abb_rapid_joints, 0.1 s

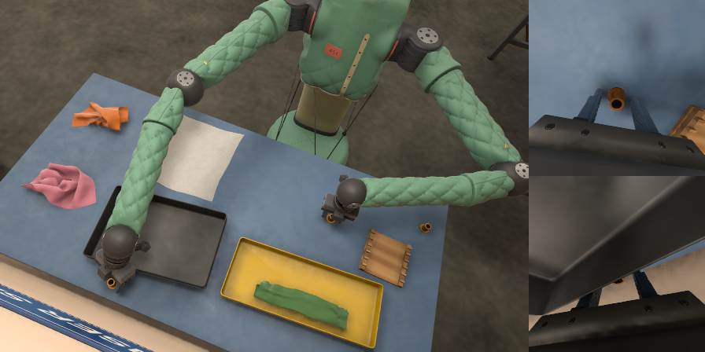R joints 90 25 -101 35 -97 59 -145, 1176 -417 21, 44 -15 -88, 33 94 0, 50. L joints 89 45 -92 112 87 -87 68, 717 157 20, 0 0 -100, -1 100 0, 50. Torso joints 544. Base. Camera 1199 -26 1089, -45 -8 -89, -35 93 9
T_ROB_R: MoveAbsJ [90.0,24.8,-100.9,35.4,-96.7,59.2,-145.5], vmax, fine, tool0;
T_ROB_R: g_MoveTo 49.7;
T_ROB_L: MoveAbsJ [88.6,45.3,-92.3,112.3,87.2,-87.3,67.7], vmax, fine, tool0;
T_ROB_L: g_MoveTo 49.7;
Set_torso [543.6];
Set_base [0.0,0.0,0.0];

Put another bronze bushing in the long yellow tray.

T_ROB_R: MoveAbsJ [90.0,24.8,-100.9,35.2,-96.6,59.3,-145.7], vmax, fine, tool0;
T_ROB_R: g_MoveTo 43.7;
T_ROB_L: g_MoveTo 43.7;
